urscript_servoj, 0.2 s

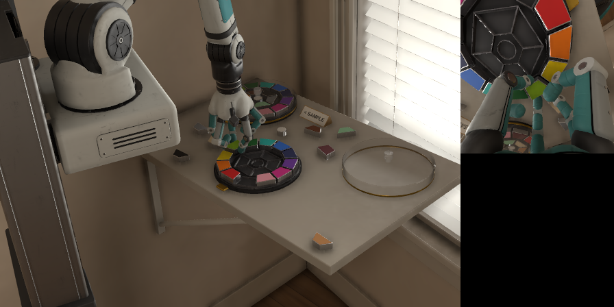R joints -41 55 111 0 14 -68, 398 294 36, 0 0 -100, -33 95 0, 29, tips 0 -23 147, 26 -9 108, 14 18 147, -12 18 146, -25 -9 108. Torso joints 874. Base. Camera -103 -1139 956, 27 80 -53, 93 -37 -8
servoj([-0.7134, 0.9594, 1.9416, -0.0033, 0.2394, -1.1861])
rq_move(208)
set_thumb([0.000, -0.023, 0.147])
set_index([0.026, -0.009, 0.108])
set_middle([0.014, 0.018, 0.147])
set_ring([-0.012, 0.018, 0.146])
set_little([-0.025, -0.009, 0.108])
set_torso([0.874])
set_base([0.000, 0.000, 0.0000])

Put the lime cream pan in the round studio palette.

servoj([-0.7131, 0.9647, 1.9407, -0.0032, 0.2341, -1.1873])
rq_move(231)
set_thumb([0.000, -0.014, 0.143])
set_index([0.026, -0.009, 0.109])
set_middle([0.011, 0.012, 0.144])
set_ring([-0.009, 0.012, 0.143])
set_little([-0.026, -0.008, 0.109])
